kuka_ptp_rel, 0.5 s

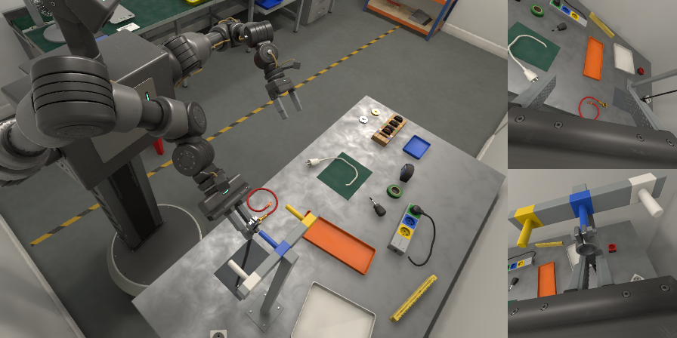R joints 138 -10 -124 115 -70 -20 39, 579 -38 445, 86 -9 -51, -11 -99 0, 12. L joints -43 65 68 142 -65 -8 -51, 394 460 339, 78 -22 -59, 1 -93 36, 110. Torso joints 819. Base. Camera 724 -302 1087, -30 51 -80, 80 60 8

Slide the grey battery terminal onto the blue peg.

R: PTP_REL {A1 -0.96, A2 0.78, A3 -0.72, A4 -1.69, A5 0.82, A6 -0.64, A7 -2.31}
R: GRIP(0.0)
L: PTP_REL {A1 0.01, A2 0.06, A3 -0.07, A4 -0.01, A5 0.03, A6 -0.05, A7 0.03}
